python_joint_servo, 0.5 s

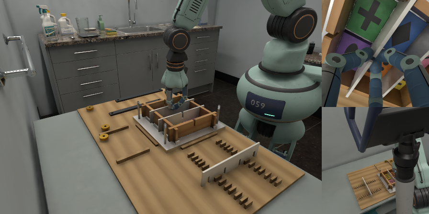R joints 31 33 117 1 25 -106, 350 -238 79, -3 -4 -100, 26 96 -5, 1, tips 0 -11 147, 6 4 146, -6 4 146. Torso joints 291. Base. Camera 900 217 446, -64 -61 -46, -69 73 -1
arm.servo_j([0.539, 0.569, 2.040, 0.017, 0.436, -1.858])
arm.gripper.move(0.001)
arm.move_thumb(0.000, -0.011, 0.147)
arm.move_index(0.006, 0.004, 0.146)
arm.move_middle(-0.006, 0.004, 0.146)
torso.move(0.291)
base.move(0.000, 0.000, 0.000)

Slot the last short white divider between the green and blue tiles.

arm.servo_j([0.538, 0.583, 2.038, 0.017, 0.423, -1.858])
arm.gripper.move(0.000)
arm.move_thumb(0.000, -0.012, 0.147)
arm.move_index(0.007, 0.005, 0.146)
arm.move_middle(-0.007, 0.004, 0.146)
